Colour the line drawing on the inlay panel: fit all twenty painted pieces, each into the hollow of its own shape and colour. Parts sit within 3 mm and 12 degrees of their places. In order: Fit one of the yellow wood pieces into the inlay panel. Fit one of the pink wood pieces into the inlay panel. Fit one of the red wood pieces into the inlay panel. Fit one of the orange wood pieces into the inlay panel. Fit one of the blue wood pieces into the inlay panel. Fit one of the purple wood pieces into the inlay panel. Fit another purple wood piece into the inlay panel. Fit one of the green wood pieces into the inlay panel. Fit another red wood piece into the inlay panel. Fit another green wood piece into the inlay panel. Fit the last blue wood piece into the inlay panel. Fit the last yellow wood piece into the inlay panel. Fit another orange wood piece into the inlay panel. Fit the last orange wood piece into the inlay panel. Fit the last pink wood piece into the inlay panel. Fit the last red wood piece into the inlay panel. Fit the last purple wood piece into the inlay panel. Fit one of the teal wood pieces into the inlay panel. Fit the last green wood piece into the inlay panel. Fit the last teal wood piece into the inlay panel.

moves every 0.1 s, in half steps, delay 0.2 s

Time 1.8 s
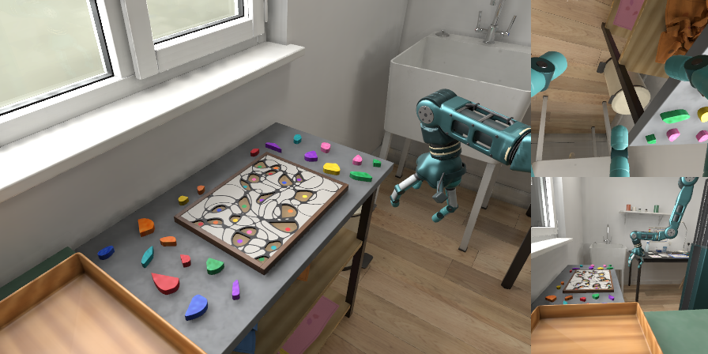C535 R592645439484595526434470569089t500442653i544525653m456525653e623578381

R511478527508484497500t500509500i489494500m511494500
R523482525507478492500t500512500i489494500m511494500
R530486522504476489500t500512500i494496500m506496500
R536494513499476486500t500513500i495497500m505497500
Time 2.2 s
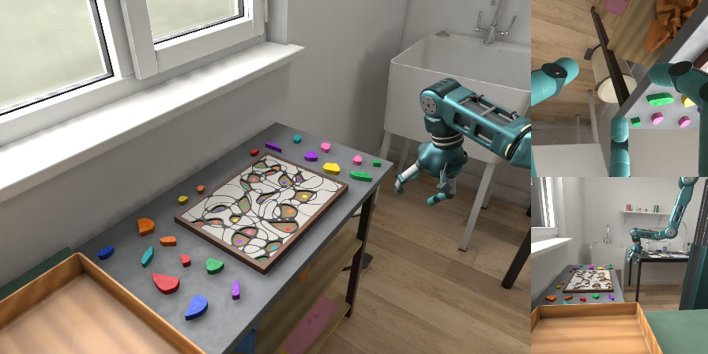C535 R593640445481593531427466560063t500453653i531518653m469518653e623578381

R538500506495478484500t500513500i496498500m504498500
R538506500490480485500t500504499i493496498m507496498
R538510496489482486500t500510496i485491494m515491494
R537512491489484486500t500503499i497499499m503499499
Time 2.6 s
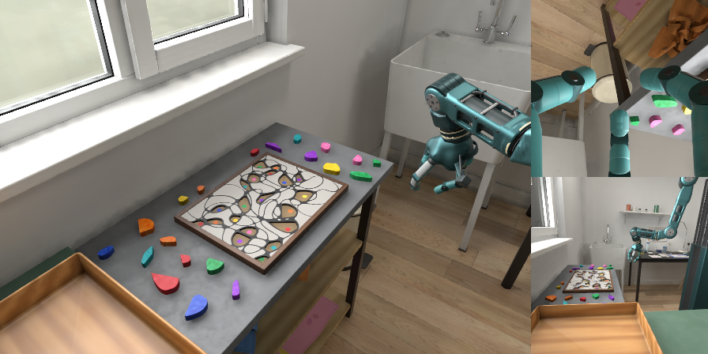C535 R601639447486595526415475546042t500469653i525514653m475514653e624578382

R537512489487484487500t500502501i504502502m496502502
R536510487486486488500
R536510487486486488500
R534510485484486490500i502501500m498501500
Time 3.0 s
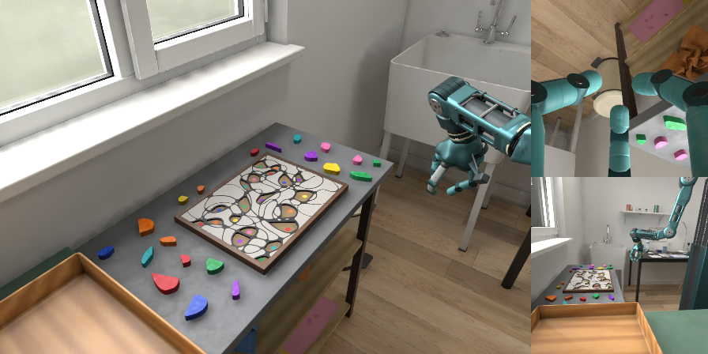C535 R609642445492598516408487537033t500473652i521512652m479512652e624577383

R534508485485488491500
R531504488487488493500
R528502493489486493500
R524502504493484495500
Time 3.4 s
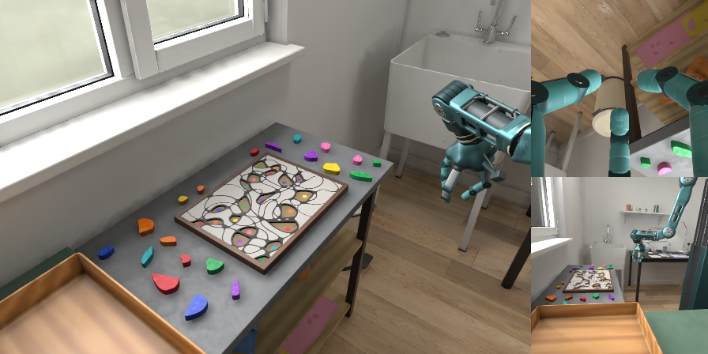C535 R616644442498600504404497529038t500473653i523513652m477514652e624577384

R520502512496482498500
R518500516500482500500
R515498516500484500500
R510500510500488500500
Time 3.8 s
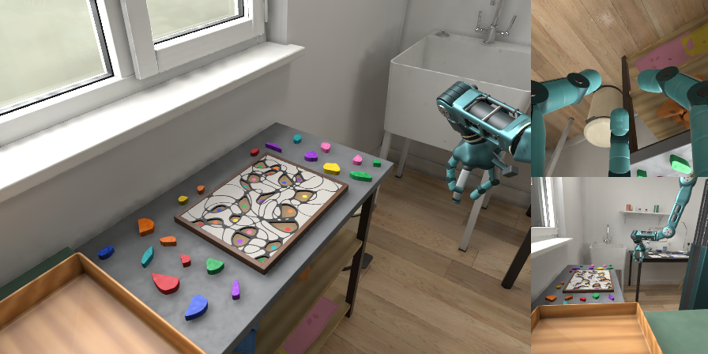C535 R621644443500600499401500517038t500473653i524514652m476514652e625577385

hold
hold
hold
B500500501
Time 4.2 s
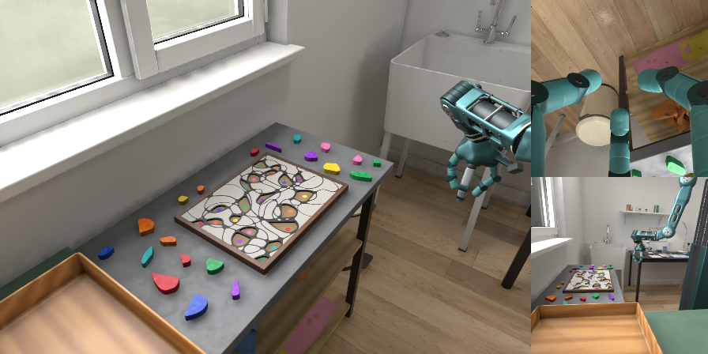C535 R623644445500600500401500510038t500473653i524514652m476514652e625577385

B501500506
B503500516
B504500528
B506500539
B507500548
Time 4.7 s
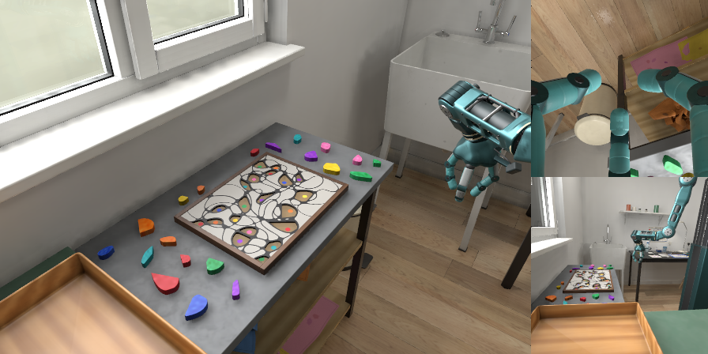C535 R621644445500600500400500508038t500473653i524514652m476514652e625577385

B509500557
B510501565
B511501571
R497500500 B511501576
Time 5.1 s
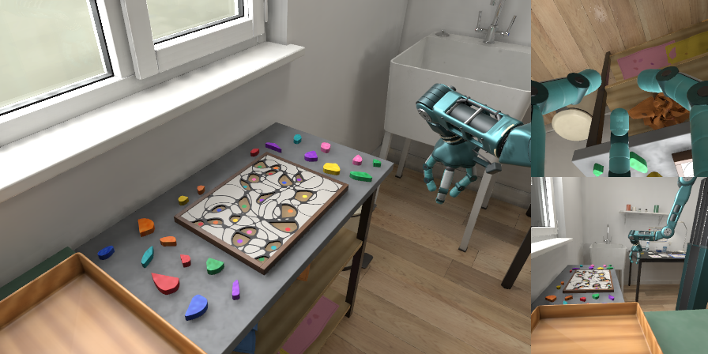C535 R607644443500600500400500495038t500473653i524514652m476514652e618577384

B512501578
B513501581
B513501581
B512501581
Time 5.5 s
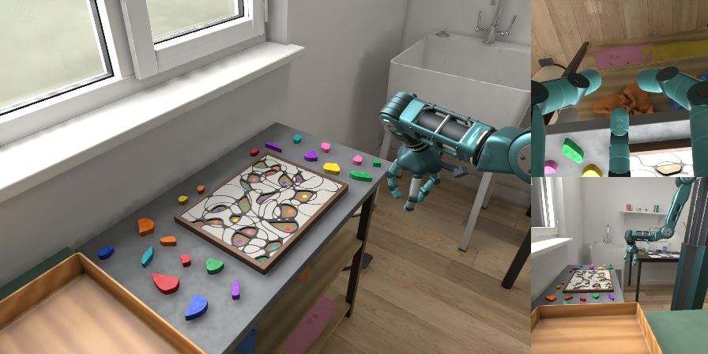C535 R584644436500600500404500473038t500473653i524514652m476514652e609577381

B512501579
B512501574
B511501568
B509501561
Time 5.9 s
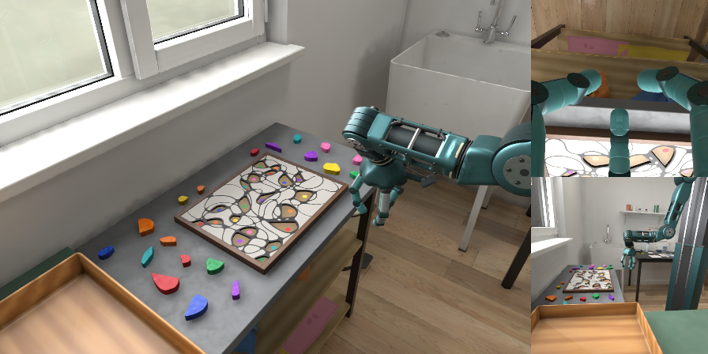C535 R562644423500600500413500451038t500473653i524514652m476514652e599577376

B508501554
B507501544
B505500534
R501500502 B503500523
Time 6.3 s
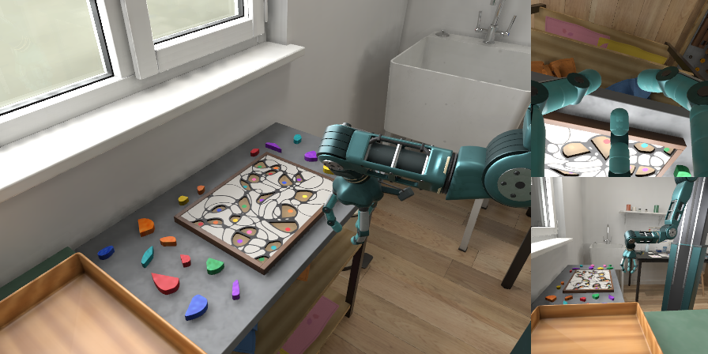C535 R547644410500600500423500436038t500473653i524514652m476514652e592577370

B502500513
R502498503 B503500501
B506500488
R500500500 B512500474
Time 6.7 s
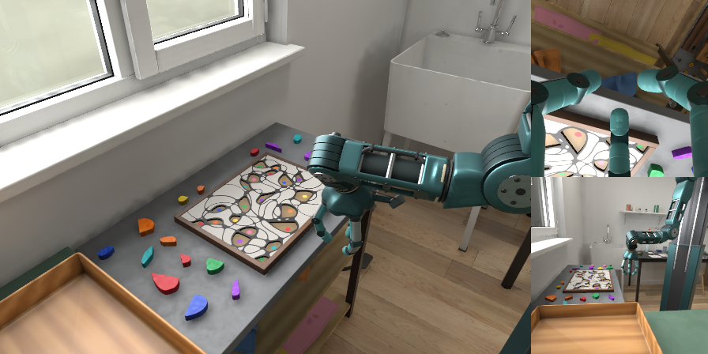C535 R542644404500600500428500430038t500473653i524514652m476514652e590577367

R498502501 B518500460
B524499448
B528499437
B532498430
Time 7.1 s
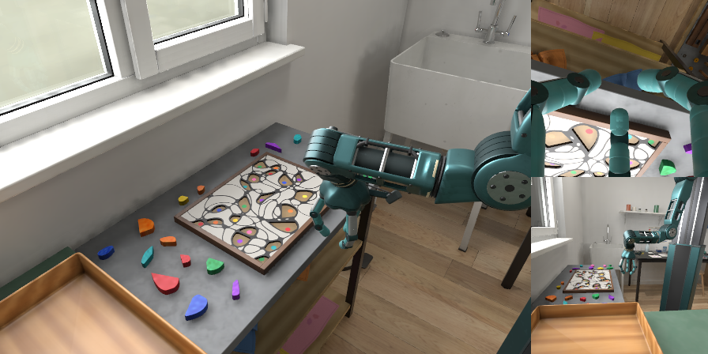C535 R541644409500600500424500435038t500473653i524514652m476514652e586577370

B535498424
R501500502 B537497421
B537497420
B536497423
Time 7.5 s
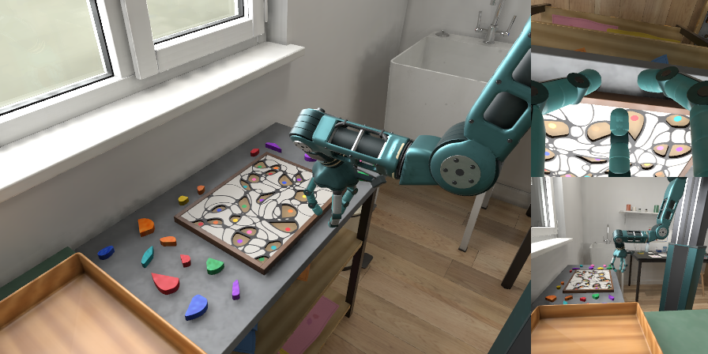C535 R539644427500600500413500451038t500473653i524514652m476514652e576577379

B533498429
B530498436
B526498445
B521499456
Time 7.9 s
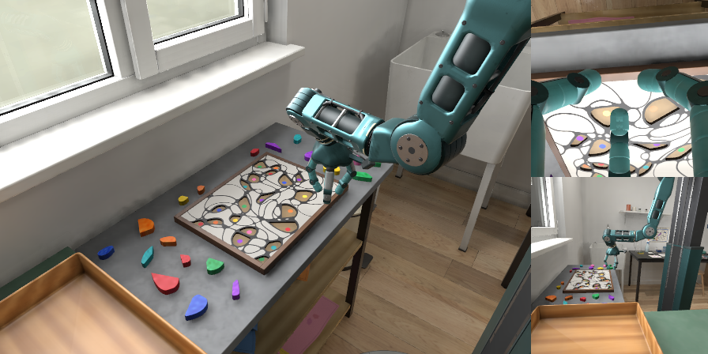C535 R541644447500600500404500472038t500473653i524514652m476514652e566577392

B515499470
R500498497 B508499483
R499498496
hold
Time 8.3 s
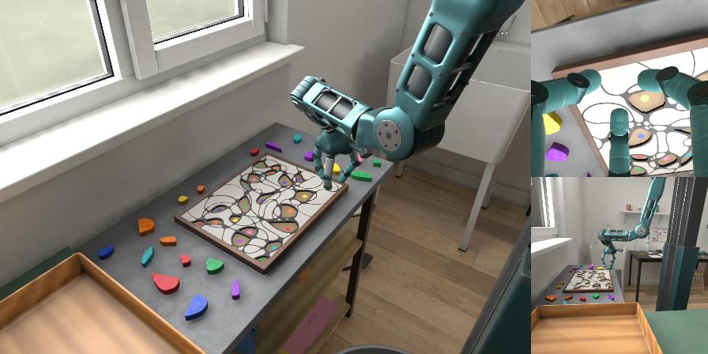C535 R544644458500600499401500485038t500473653i524514652m476514652e562577400

hold
hold
hold
hold
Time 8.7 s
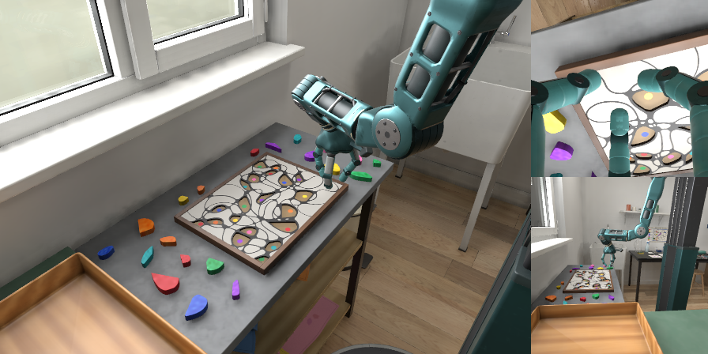C535 R545644458500600500401500486038t500473653i524514652m476514652e562577401

hold
hold
R500476500t500498500i502501500m498501500 B500500500
R499450506t500495500i505503500m495503500
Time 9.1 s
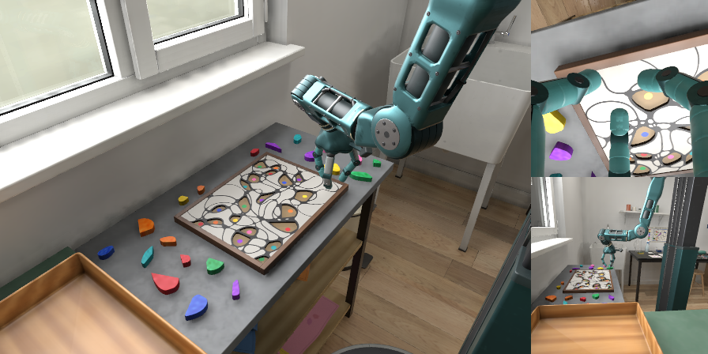C535 R544644459500600500401500486038t500473653i524514652m476514652e562577401

R499430521504498502500t500495500
R500422538507494502500
R502424557507494502500
R507434573506496501500
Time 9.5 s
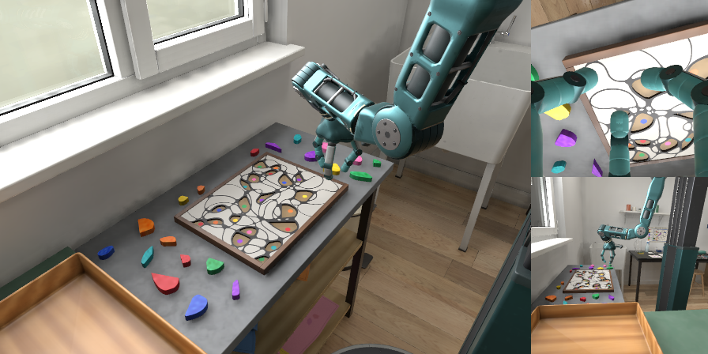C535 R544635460499600501401499485046t500468653i527516652m473516652e562577401

R517454586498502497500
R524474591489508496500
R523488597
R517496596497500500500
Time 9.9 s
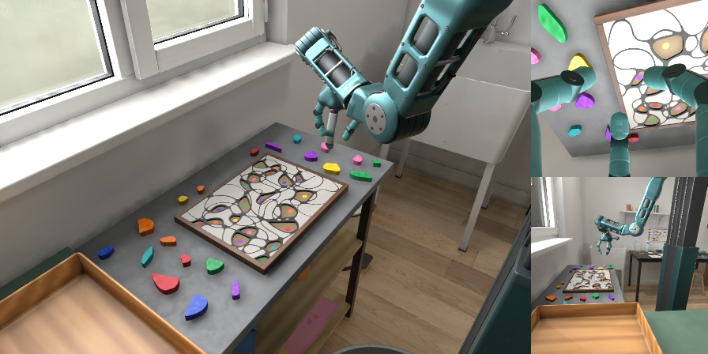C535 R546621475499600503401500483049t500467653i528516652m472516652e558574412

R513500581
R511498563503498500500
R506498533503498500500
hold
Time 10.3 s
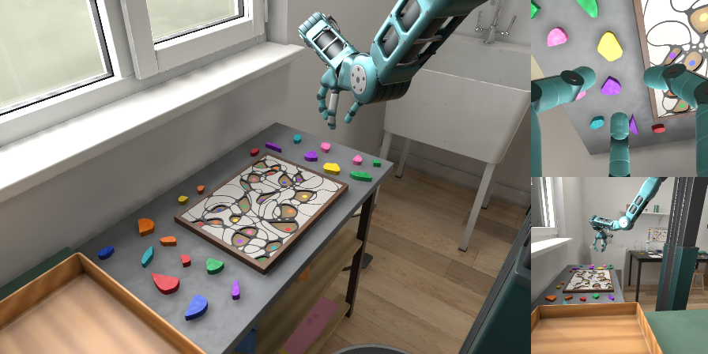C535 R550620494500600499401500485049t500467653i529516652m471516652e555565430

hold
hold
hold
R498502501
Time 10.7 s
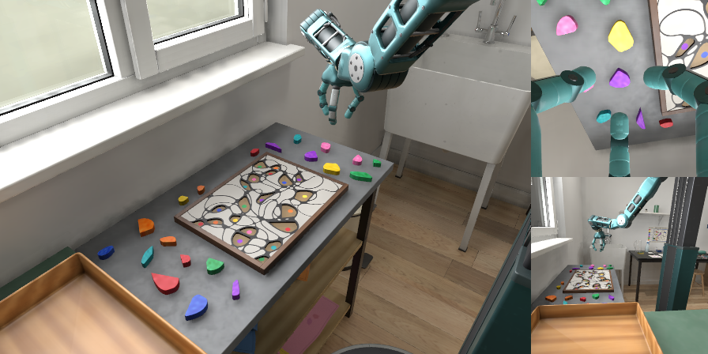C535 R551620499500600500401499484049t500467653i529516652m471516652e555562434

R498508501e498506501
R500518500e498518501
R502532499e500534500
R500544500e500542500
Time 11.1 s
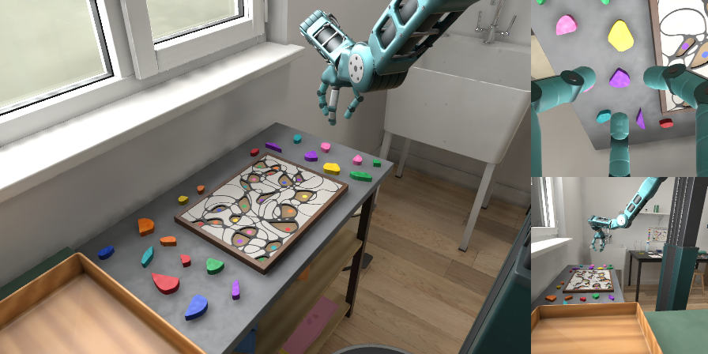C535 R550620499500600500401500484049t500467653i529516652m471516652e555563434

R500554500e500544500
R500550500e498542501
R500542500e500542500
R500540500e500542500
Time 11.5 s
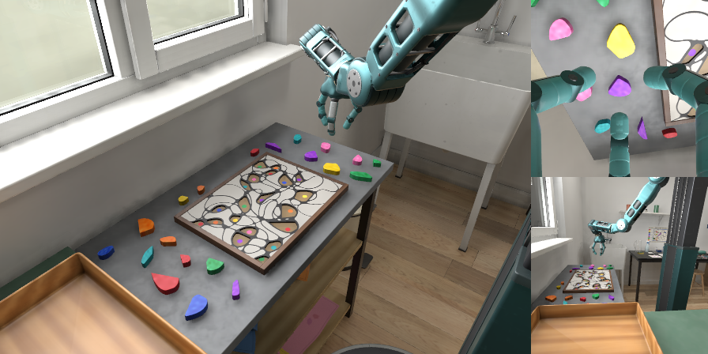C535 R551629499500600500401500484049t500467653i529516652m471516652e555571434

R500540500e500542500
R500542500e500542500
R500544500e500542500
R500542500e500542500
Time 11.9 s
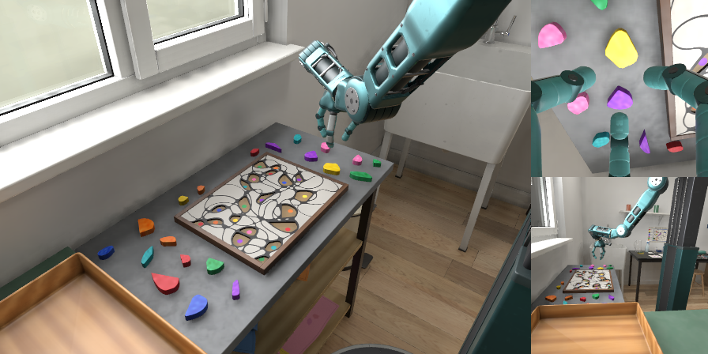C535 R551639499500600500401500484049t500467653i529516652m471516652e555580434

R500540500e500542500
R500540500e498542501
R500540500e498542501
R500534500e500542500
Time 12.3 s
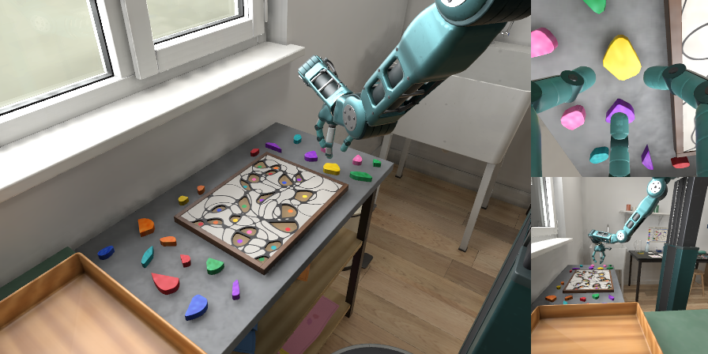C535 R551648499500600500401500484049t500467653i529516652m471516652e555589434

R500524500e500536500
Re500520500
hold
hold
